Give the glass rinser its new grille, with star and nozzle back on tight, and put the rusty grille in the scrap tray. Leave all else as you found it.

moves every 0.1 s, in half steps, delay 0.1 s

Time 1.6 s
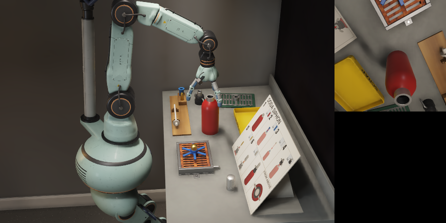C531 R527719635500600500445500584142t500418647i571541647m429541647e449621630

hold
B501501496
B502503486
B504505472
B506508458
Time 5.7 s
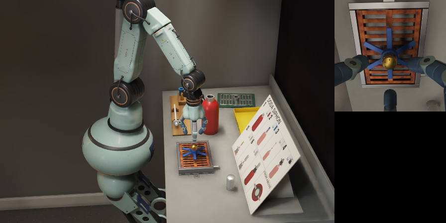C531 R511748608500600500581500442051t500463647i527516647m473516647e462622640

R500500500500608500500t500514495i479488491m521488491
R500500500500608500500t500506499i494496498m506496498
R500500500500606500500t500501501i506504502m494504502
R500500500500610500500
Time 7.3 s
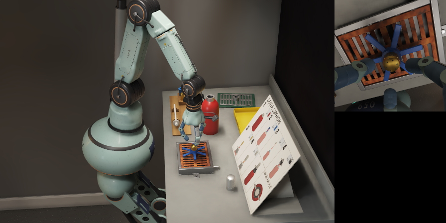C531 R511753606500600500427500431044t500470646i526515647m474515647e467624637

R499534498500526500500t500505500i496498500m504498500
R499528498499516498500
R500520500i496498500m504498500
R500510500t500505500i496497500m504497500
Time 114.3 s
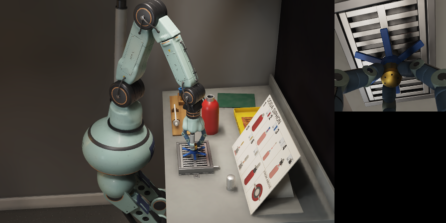C531 R511761606500600500571500429020t500483646i517509646m484508646e473626633

R503496497500606500500
R503496497499606498500m523490487
R503496497498608499500
R501496498498608501500
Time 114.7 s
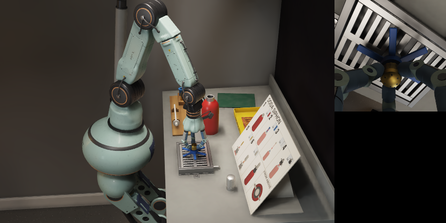C531 R511761606500600500496500400020t500483646i517509646m483507646e473626633

R501496496500610500500
R501496496500610500500i476489486m524491486
R501496496500608500500
R499496496498610499500
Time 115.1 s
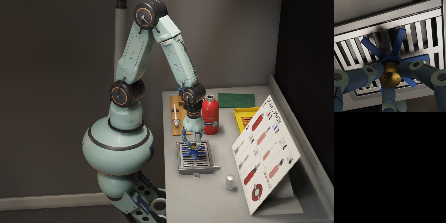C531 R511761606500600500425500434020t500483646i516509646m483507646e473626633

R499496498498610501500t500514493i482492490m519493490
R499496498500608500500t500505498i494497497m507498497
R499496496500600500500t500499500i501500500m499500500
R498496499500564500500t500497500i502501500m497501500
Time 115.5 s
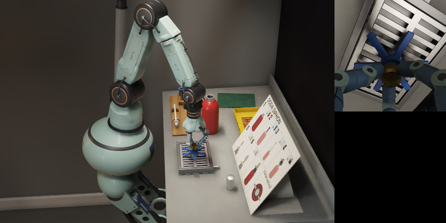C531 R511761606500600500401500510021t500483646i517510646m483508646e473626633

Rt500495500i504502500m496502500
R500498500498504501500t500493500i505504500m496504500
Ri503503500
Rt500497500m499503500
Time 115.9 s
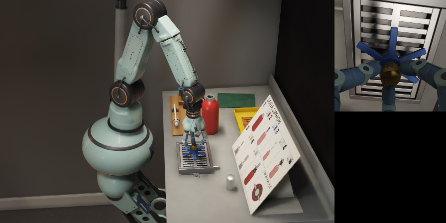C531 R511761606500600500407500538031t500477646i521511646m479510646e473626633

hold
R499502498
R500502500500492500500
R500502500500454500500
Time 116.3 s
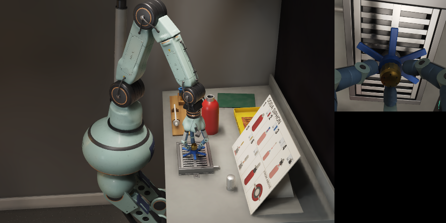C531 R511761606500600500407500537035t500474646i522513646m478513646e473626633

R500500500502412499500
R500500500502396499500
R500500500500394500500
R500500500500390500500
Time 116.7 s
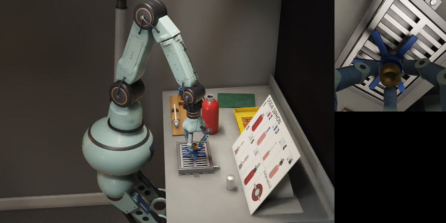C531 R511761606500600500403500475035t500474646i522513646m478513646e473626633

R500500500500390500500
R500500500500394500500
R500500500500392500500
R500500500502392499500
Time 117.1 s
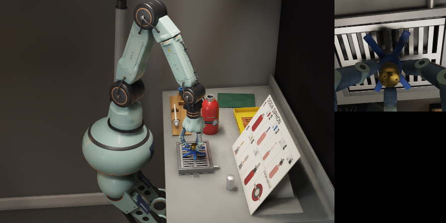C531 R511761606500600500453500412035t500474646i522513646m478513646e473626633

R500500500502392499500
R500500500500390500500
R500500500500390500500
R500500500500392500500
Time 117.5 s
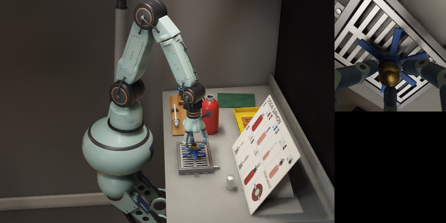C531 R511761606500600500533500406035t500474646i522513646m478513646e473626633

R500500500500392500500
R500500500500392500500
R500500500500392500500
R500500500500394500500
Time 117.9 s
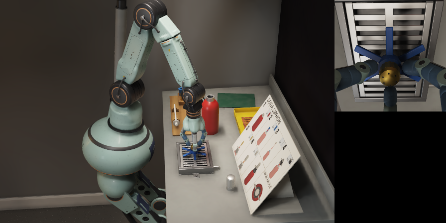C531 R511761606500600500592500460035t500474646i522513646m478513646e473626633

R500500500500392500500
R500500500500392500500
R500500500500392500500
R500500500501392502500
